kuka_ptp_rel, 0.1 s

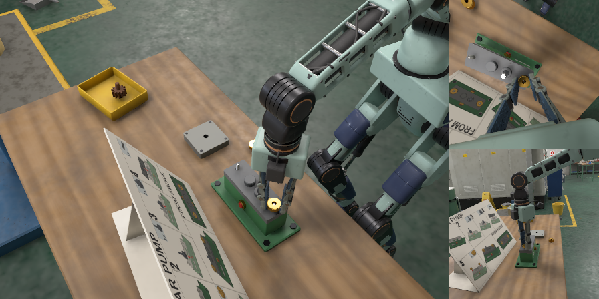R joints -32 48 -23 67 18 68 141, 613 203 103, 0 0 -100, -74 67 0, 27. Torso joints 331. Camera 926 619 840, -29 -60 -75, -89 45 -1

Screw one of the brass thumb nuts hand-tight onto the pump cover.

GRIP(38.2)
